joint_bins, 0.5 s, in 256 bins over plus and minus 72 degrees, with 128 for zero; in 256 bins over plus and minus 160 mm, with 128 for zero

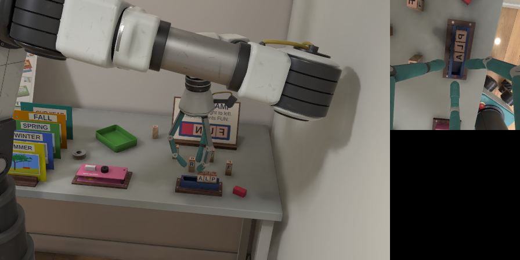R joints 75 63 -86 116 -106 82 47, 420 -240 755, 1 -2 -100, -99 -13 0, 34, tips 0 -24 200, 21 12 199, -20 11 200. Torso joints 292. Base. Camera -390 -746 1358, 75 47 -47, 56 -82 7

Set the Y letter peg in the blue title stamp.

136 89 122 109 130 144 85 51 128 128 128 128 128 128 128 128 128 128 128 128 128
